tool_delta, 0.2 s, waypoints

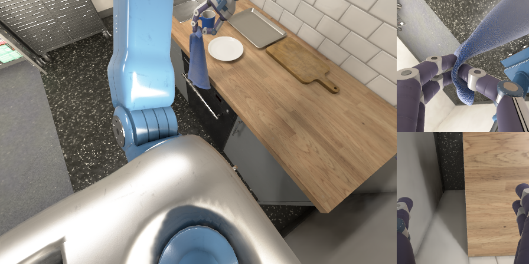R 610 440 58, 0 100 0, -53 0 85, 126, tips 0 -75 146, 12 74 147, -12 74 147. L -2 375 573, -65 76 -1, 71 61 -35, 0, tips 0 2 141, 12 -14 145, -12 -14 145. Camera 1554, -1 91 41, 100 2 0

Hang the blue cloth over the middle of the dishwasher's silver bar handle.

R500500500500500500500 L503504500499501499500t500480487i500519491m500520491
